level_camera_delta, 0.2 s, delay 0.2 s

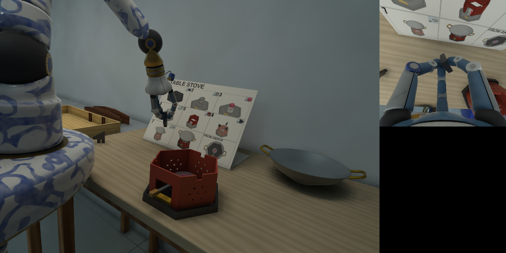R -79 167 789, 20 95 25, 56 10 -82, 8, tips 0 -11 145, 15 9 147, -8 1 144. Base. Camera 312, 2 24 97, 100 -10 0

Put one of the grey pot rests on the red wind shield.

R569488424493531504492t500505498i488493494m509503497 B500500500
